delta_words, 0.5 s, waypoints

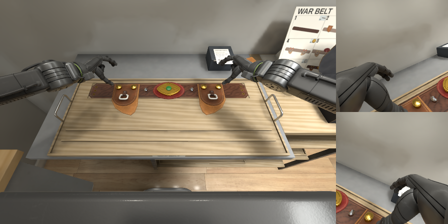R 217 407 434, -45 85 26, -2 -30 95, 70, tips 13 -2 105, 20 80 106, 5 80 106, -8 34 56, -18 33 50. L -217 408 432, 45 85 26, -2 30 -95, 70, tips 13 2 104, 20 -81 105, 5 -80 105, -8 -34 55, -18 -33 50. Base. Head 0 58. Camera 552, 0 85 53, 100 0 0

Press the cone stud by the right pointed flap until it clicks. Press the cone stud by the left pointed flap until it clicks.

done
